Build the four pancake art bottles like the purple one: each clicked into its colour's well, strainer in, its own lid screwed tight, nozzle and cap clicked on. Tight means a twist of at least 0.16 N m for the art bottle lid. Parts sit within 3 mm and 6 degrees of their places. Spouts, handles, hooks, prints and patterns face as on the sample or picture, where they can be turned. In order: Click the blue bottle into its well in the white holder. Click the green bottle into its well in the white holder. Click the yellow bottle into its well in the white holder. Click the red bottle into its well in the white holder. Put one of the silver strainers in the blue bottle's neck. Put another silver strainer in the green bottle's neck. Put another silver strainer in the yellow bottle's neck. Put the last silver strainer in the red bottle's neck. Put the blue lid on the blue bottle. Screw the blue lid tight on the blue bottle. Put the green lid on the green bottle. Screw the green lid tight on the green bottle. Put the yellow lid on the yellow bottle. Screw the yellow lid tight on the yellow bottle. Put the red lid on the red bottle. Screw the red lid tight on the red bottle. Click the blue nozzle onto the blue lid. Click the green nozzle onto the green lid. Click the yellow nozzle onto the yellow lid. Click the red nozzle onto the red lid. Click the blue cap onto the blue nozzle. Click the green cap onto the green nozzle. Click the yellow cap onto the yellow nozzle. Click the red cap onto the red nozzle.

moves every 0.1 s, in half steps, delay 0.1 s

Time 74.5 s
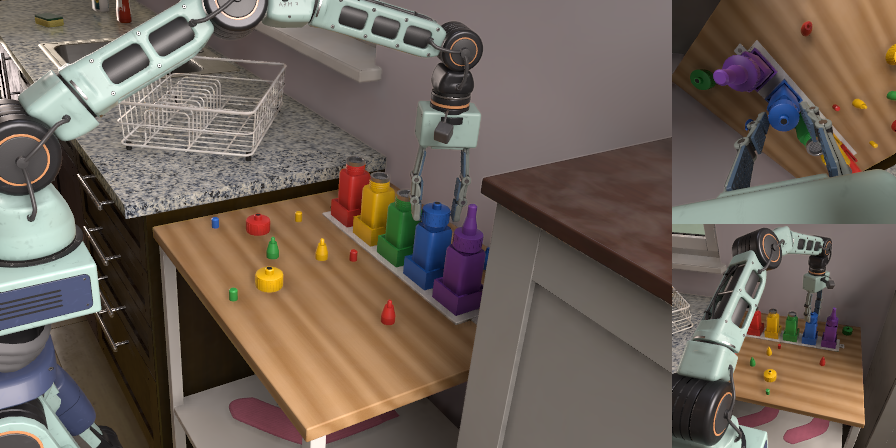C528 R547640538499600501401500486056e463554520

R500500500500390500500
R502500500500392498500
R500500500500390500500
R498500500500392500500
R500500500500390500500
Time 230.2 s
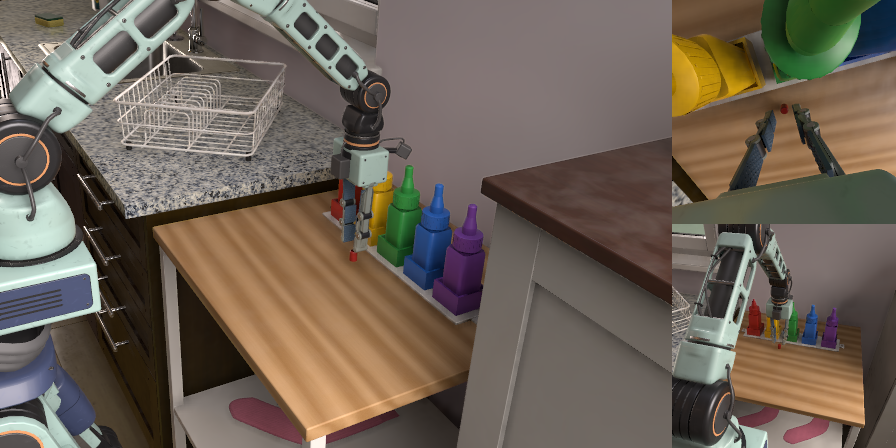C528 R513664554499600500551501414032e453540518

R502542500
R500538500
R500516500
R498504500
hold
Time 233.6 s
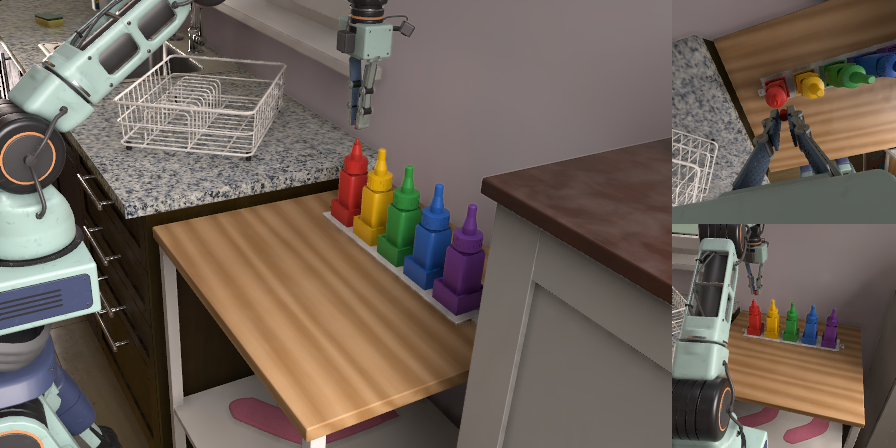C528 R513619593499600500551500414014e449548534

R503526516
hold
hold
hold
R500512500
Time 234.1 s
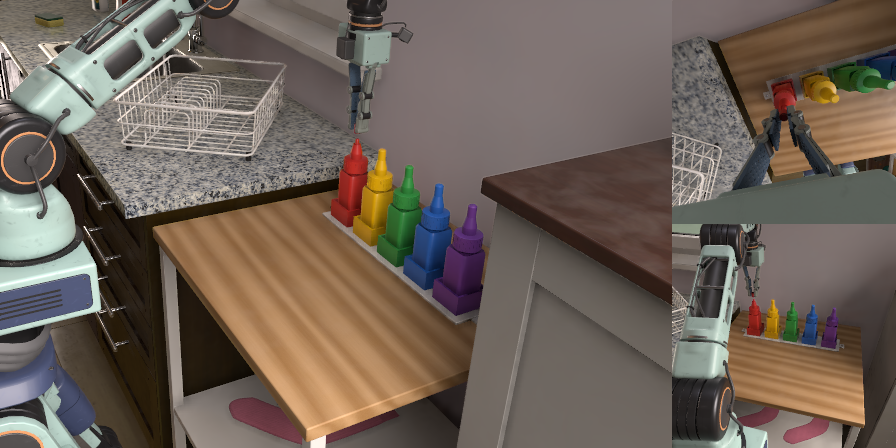C528 R514622595499600500551501414014e450550535

R500520500
R500524500
R500524500498500500500
R500524500
R500522500
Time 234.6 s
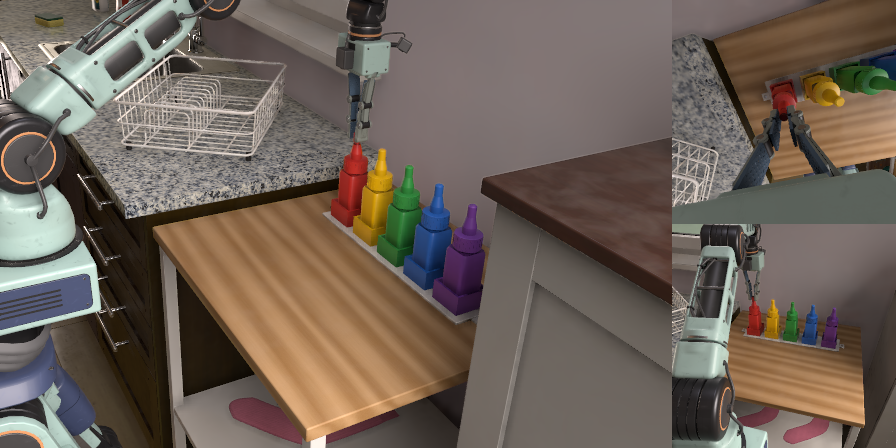C528 R514628595499600499551500414014e450551536

R500522500500500502500
R500528500
R500530500
hold
hold
R500520500
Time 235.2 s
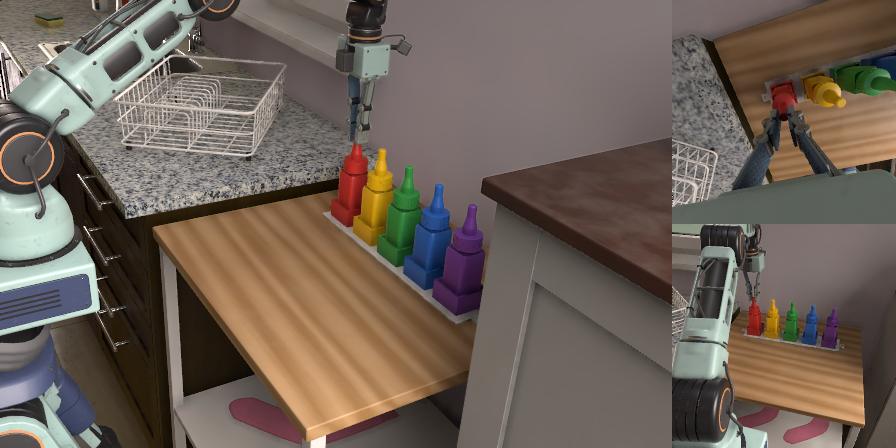C528 R514628595500600500550500414014e450551535

R500514500
R500508500500500500500
R500502500
R500498500
R500496502
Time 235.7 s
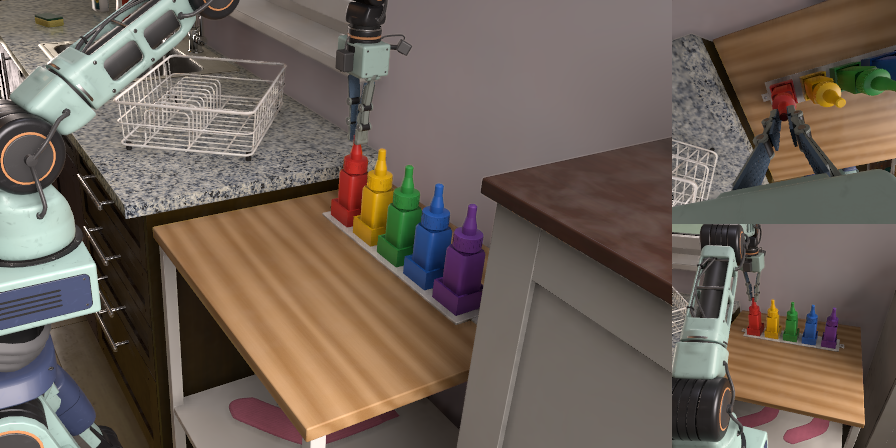C528 R514628595499600500550500414014e450550535

hold
hold
R500496500500500500513
hold
hold
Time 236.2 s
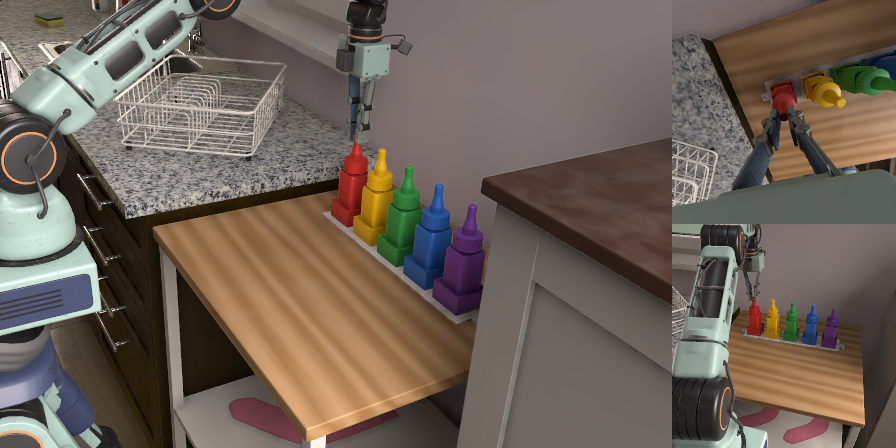C528 R514627595499600500550500414023e450551535

R500500500
hold
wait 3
R498478498
R492454493
R474438476
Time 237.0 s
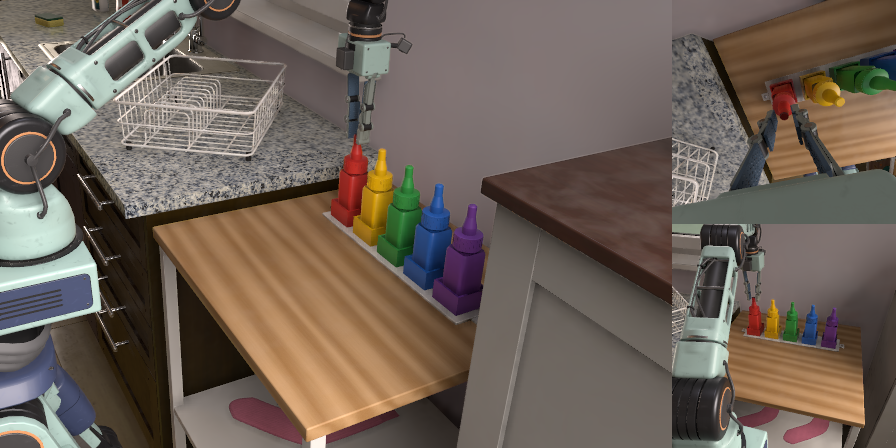C528 R514624595499600500550500414027e449549535

R451440456500500500539
R434446443
R427458434500500500540
R423470432500500500540
R427482434498500502540
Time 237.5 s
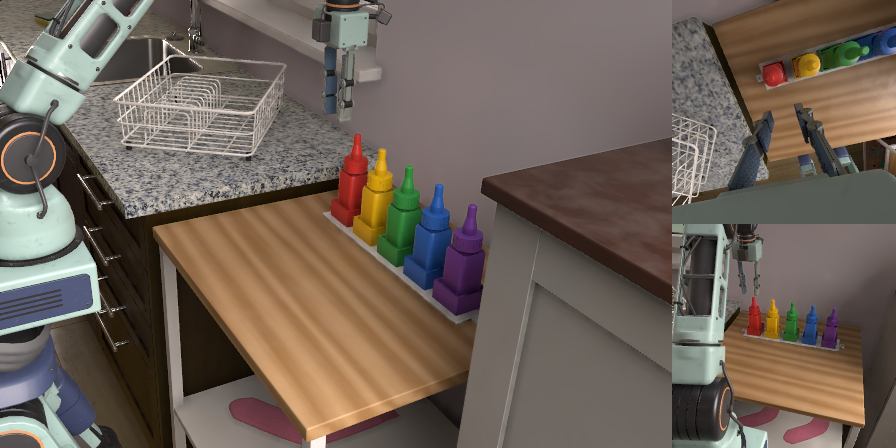C528 R500611583500600501551500414046e437529523

R444502449498500502540
R464520469498500502540
R483518485498500502540
R494508496500500502536
R500502500
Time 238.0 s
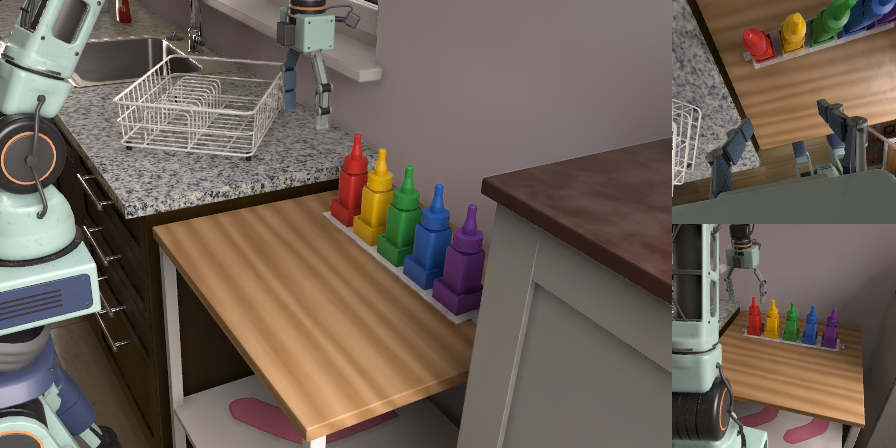C528 R488611571500600500551500414116e426519513

hold
hold
hold
hold
hold
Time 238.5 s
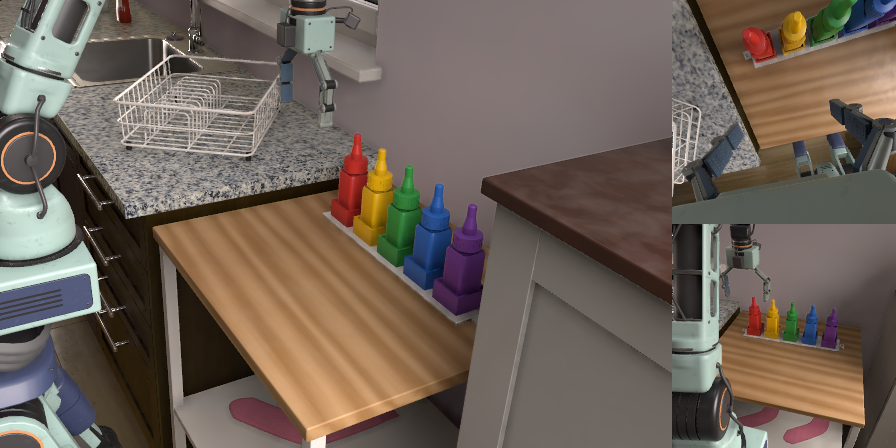C528 R488612571500600500551500414138e426519513

hold
hold
hold
hold
hold
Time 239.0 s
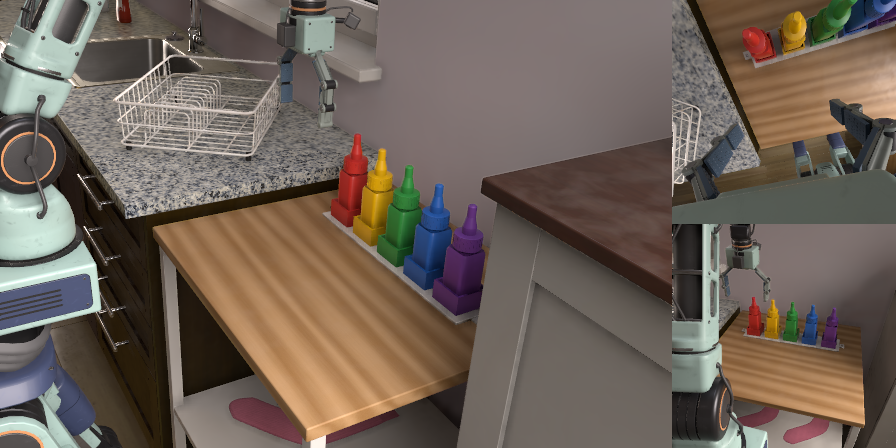C528 R488612571500600500551500414138e426519513

done
